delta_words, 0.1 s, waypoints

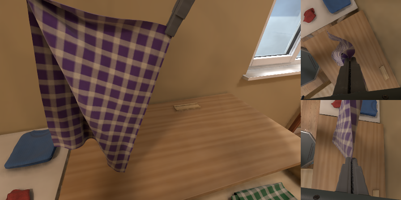R 50 33 382, -42 90 11, -15 -19 97, 2. L -195 -51 315, -6 94 34, 12 -33 94, 2. Base. Head -6 32. Camera 1400, 0 53 85, 100 0 0

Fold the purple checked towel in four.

R right 9 up 32 near 9 tipaway 4 cw 2 tipright 12 close 2 L left 15 down 17 near 14 tipnear 3 ccw 1 close 2 B500500500 E500501
